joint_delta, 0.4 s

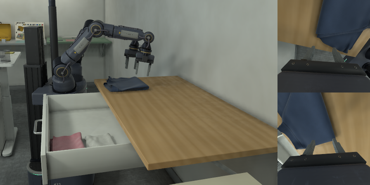R joints -13 44 -22 55 -7 90 -90, 568 -258 970, -14 -3 -99, 99 -4 -14, 60. L joints -58 63 -68 66 -141 -90 120, 502 -10 957, -13 -4 -99, -88 -46 13, 60. Torso joints 435. Base. Camera 465 -1994 1354, 5 96 -28, 100 -4 3

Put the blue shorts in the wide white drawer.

R524547535463484504375500 L578578561307529437494500 B500500500
